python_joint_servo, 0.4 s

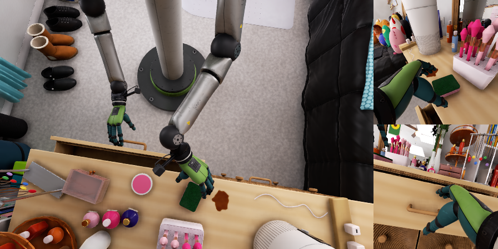R joints -1 7 -18 59 30 30 6, 533 -165 112, 73 28 -62, 68 -30 67, 96, tips 15 -12 123, 21 106 124, 4 105 125, -12 105 122, -28 104 102. L joints 42 1 -39 59 -24 -72 110, 737 119 310, 50 -11 -86, -45 -88 -15, 91, tips 15 6 125, 21 -100 126, 4 -100 125, -12 -100 122, -28 -100 105. Camera 664 97 1132, -18 0 -98, -1 100 0
right.servo_j([-0.015, 0.119, -0.306, 1.025, 0.517, 0.529, 0.111])
right.gripper.move(0.096)
right.move_thumb(0.015, -0.012, 0.123)
right.move_index(0.021, 0.106, 0.124)
right.move_middle(0.004, 0.105, 0.125)
right.move_ring(-0.012, 0.105, 0.122)
right.move_little(-0.028, 0.104, 0.102)
left.servo_j([0.729, 0.024, -0.676, 1.027, -0.425, -1.255, 1.920])
left.gripper.move(0.091)
left.move_thumb(0.015, 0.006, 0.125)
left.move_index(0.021, -0.100, 0.126)
left.move_middle(0.004, -0.100, 0.125)
left.move_ring(-0.012, -0.100, 0.122)
left.move_little(-0.028, -0.100, 0.105)

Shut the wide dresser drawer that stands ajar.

right.servo_j([0.113, 0.118, -0.327, 0.886, 0.512, 0.534, 0.159])
right.move_middle(0.004, 0.106, 0.125)
right.move_ring(-0.012, 0.108, 0.121)
left.servo_j([0.731, 0.021, -0.675, 1.020, -0.427, -1.254, 1.919])
left.move_thumb(0.015, 0.006, 0.124)
left.move_middle(0.004, -0.099, 0.125)
left.move_ring(-0.013, -0.100, 0.122)
